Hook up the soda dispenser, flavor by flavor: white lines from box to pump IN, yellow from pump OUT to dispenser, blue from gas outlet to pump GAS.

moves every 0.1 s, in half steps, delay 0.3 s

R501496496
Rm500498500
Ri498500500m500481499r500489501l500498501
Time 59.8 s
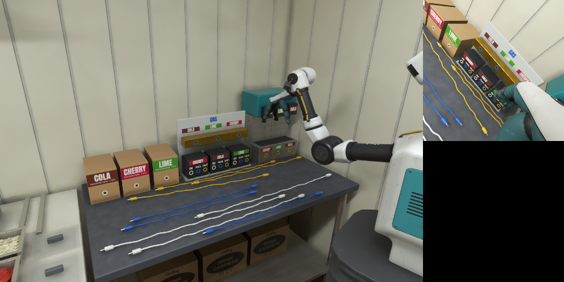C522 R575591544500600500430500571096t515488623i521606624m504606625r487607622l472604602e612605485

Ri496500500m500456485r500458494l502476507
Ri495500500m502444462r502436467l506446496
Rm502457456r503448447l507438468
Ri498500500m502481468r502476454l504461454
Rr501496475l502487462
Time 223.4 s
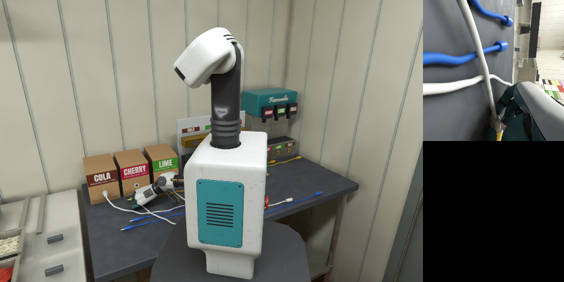C522 R411695527448569550431500428011t517529606i518565608m506544574r490540566l479539560e521639487

Rt501502498i501496497m500500498r500500498l500500498
Rt501505497i501494496m500500497r500500497
Ri501495497m500500497l501500497
Rt500503499i500496499m500500497r500500497l501500497
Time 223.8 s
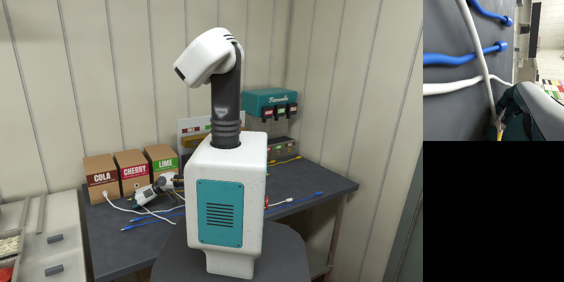C522 R411695527448569550431500428006t517532607i518561609m506544574r490540566l479539560e521639487

Rm500500497r500500497
Rm500500497r500500497l500500498
Rt500502499m500500497r500500497l500500498
Rm500500497r500501498
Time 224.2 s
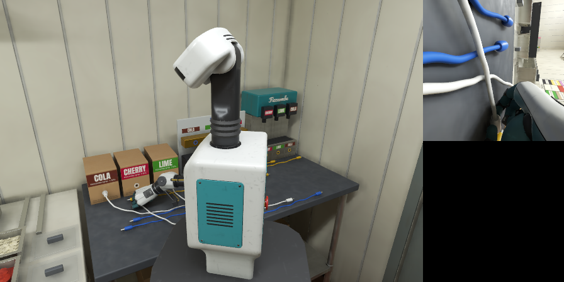C522 R411695527448569550431500428004t518533606i518560607m506544571r490540563l479539557e521639487

R501494497t500503498i501495498l500501498
R503478495t500505497i501493497m500501498r499501499
R505460494t500506497m500501498r499501498
R506440494497504499500t500507497i501491496m500501498l500501498
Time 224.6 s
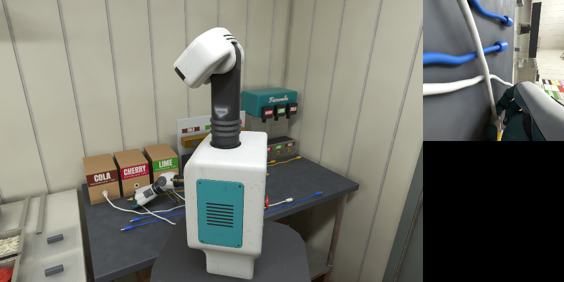C522 R411695527448569550431500428004t518533606i518560608m506544566r491540559l479539554e521639487

R505428496497510499500r500501498
R501428504497518497500m500500499
R497432509494522495500
R492432519492528496500m500500499r500501499l500501499
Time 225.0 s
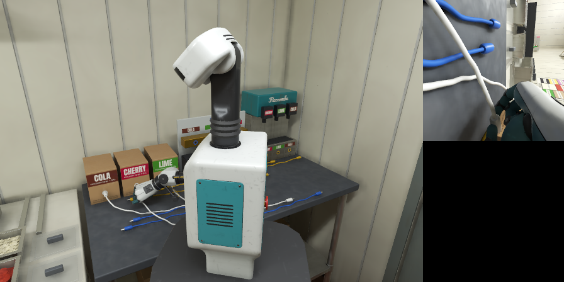C522 R413687526449570550430500429004t518533606i518560608m506545564r490541558l478541552e524635490

R488432527492530496500
R481440540494530494500
R477452547494526494500
R478480543495518497500
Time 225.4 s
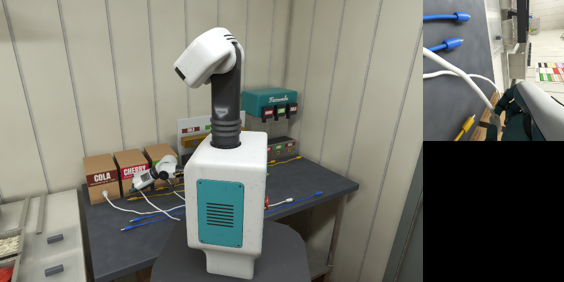C522 R412674529459573555419499441004t518533606i518559608m506545563r490542556l478542551e526630494

R484506530
R492512515500502500500t501509496i502490495
Rt501507497i502492496
hold
